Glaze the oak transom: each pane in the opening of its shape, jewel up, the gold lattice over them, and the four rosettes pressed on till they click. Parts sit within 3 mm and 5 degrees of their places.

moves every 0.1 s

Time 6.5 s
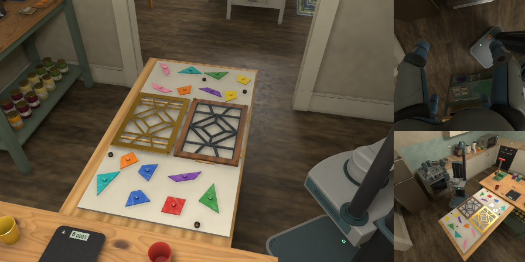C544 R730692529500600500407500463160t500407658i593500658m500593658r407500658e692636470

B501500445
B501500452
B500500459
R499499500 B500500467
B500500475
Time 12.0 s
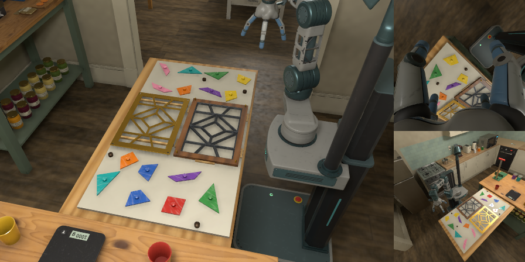C544 R575692608500600500478500403160t500407658i593500658m500593658r407500658e604636543

hold
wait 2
Ri506500497r494500497
Ri517500491r483500491
Ri519500490r481500490
Ri521500487r479500487
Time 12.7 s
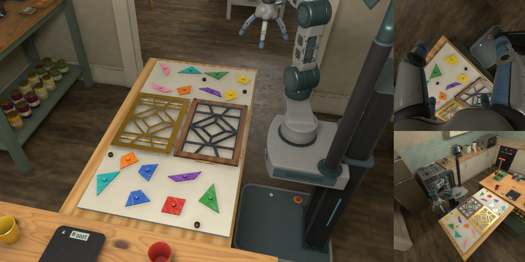C544 R575692607500600500478500403160t500407658i606500651m500593658r394500651e604636543

Ri517500488r483500488
Ri513500490r487500490
hold
hold
R498502499t500507500m500493500
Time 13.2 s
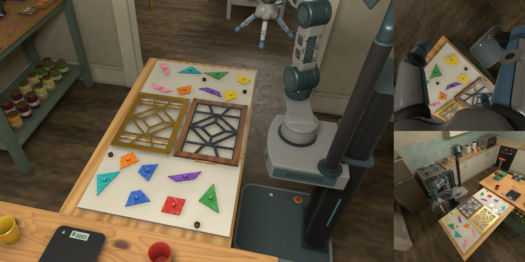C544 R575692607500600500478500403160t500407658i624500638m500593658r376500639e604636543

R497504497500501500500t500512500m500488500e507500498
R495506496500502500500t500511500e508500497
R495507494500502500500t500511499m500489499
R492509494500503500500t500511500m500489500
R490512492500504500500t500511500m500489500
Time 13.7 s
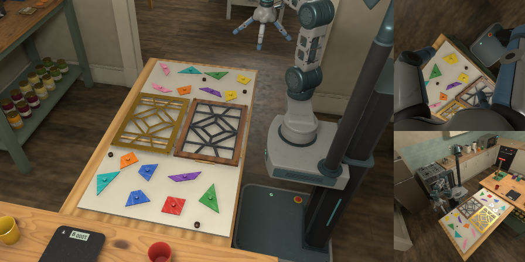C544 R573696605500600500474500403134t500424657i624500638m500577658r376500638e606636542

R490514491501504500500t500512500m500488500
R488516490500505500500t500511500m500489500
R486517489500505500500t500511500m500489500
R486518489500505500500t500512500m500489500
R487518488500506500500t500512500m500489500
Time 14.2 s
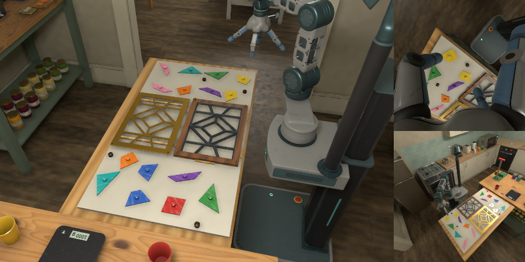C544 R566704600500600500466500406101t500441658i624500638m500561658r376500638e605636539

R486519488500506500500t500512500m500489500
R486519488500506500500t500512500m500488500
R486518488500506500500t500512500m500488500
R486518488500505500500t500512500m500488500
R485519488500505501500t500513500m500487500
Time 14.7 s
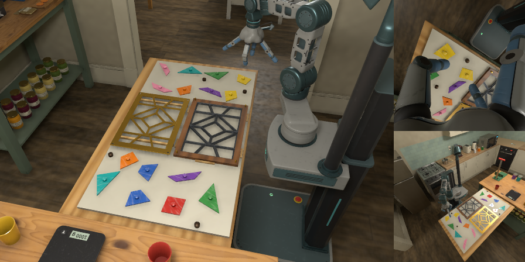C544 R559714594501600500456500410065t500460658i624500638m500545658r376500638e602636538

R486519488500506501500t500513500m500487500
R486518488500506500500t500513500m500487500
R486518489500505500500t500506500m500487500
R486518489500505500500t500503499m500495499
R487518488500506500500t500507497i499500501m500490496r501500501
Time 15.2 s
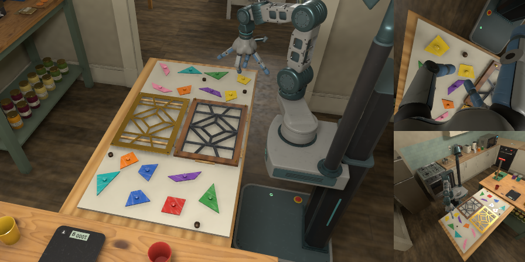C544 R551724588500600500447500415033t500475658i624500638m500527658r376500638e599636539

R486519488500506500500t500502500i500500499m500496500r500500499
R486519488500506500500t500507498i499500501m500488496r501500501
R486518488500506501500t500512494i495500504m500479490r505500504
R487518489500505501500t500499501i501500500m500502501r499500500
R488517490500505500500t500494503m500507504
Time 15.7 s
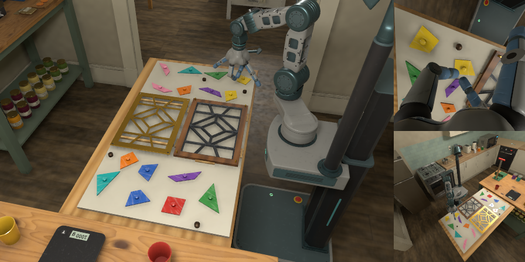C544 R544734582500600500438500422005t500486653i621500640m500510651r379500640e593636540

R489516491500504500500
R491514492500504500500
R493512494500503501500
R495511496500502501500
R497508498500501500500
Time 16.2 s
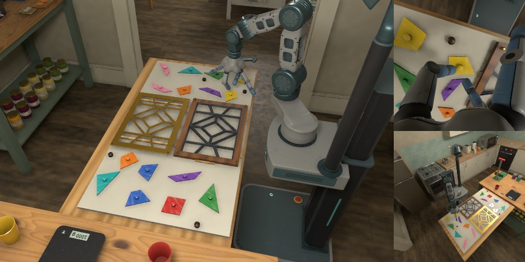C544 R539742578500600500433500426025t500478658i624500638m500522657r376500638e587636542

R498506499
hold
hold
hold
R501509499
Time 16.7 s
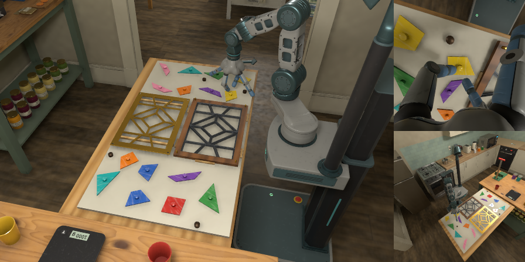C544 R539743578500600500433500426025t500478658i624500638m500522657r376500638e586636542

R502517498
R501519499
R500516499
R500513499
R500509500t500505500m500495500
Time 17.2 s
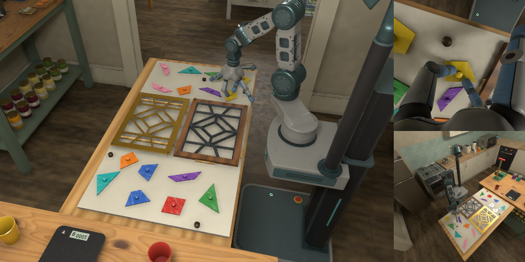C544 R539752577500600500433500426025t500478658i624500638m500522657r376500638e581637546

R501505500
Rt500505500
Rt500504500m500496500
Rt500504500m500496500
Rt500500499m500499500
R500504500t500503498i498500501m500495497r502500501
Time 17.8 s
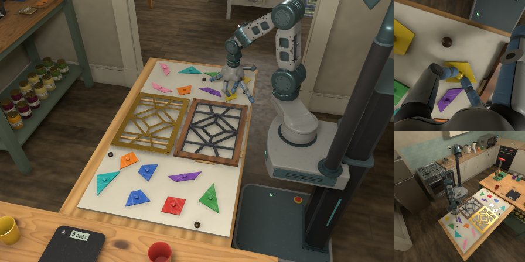C544 R539752577500600500433500426013t500484657i624500638m500516657r376500638e581637546

Rt500506497i494500505m500491495r505500505
R500502500i493500506r507500506
R500495500t500505498i493500505r507500505
R499486499500498500500i493500505r507500505
R493476495500488500500t500505497i493500505r507500505
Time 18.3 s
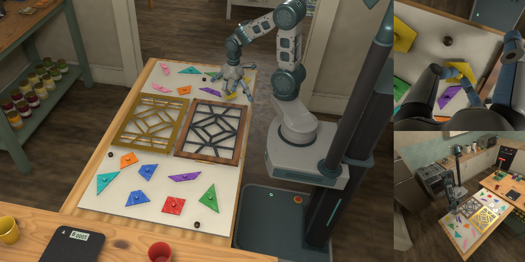C544 R539748577500600500435500424012t500485657i615500645m500515656r385500645e583637545

R486472489500476500500i493500505r507500505
R477479483500468500500i493500505r507500505
R471489478500465500500i493500504r507500505
R468496476500464500500t500505498i493500504r507500504
R467499475500464500500i492500504r507500504
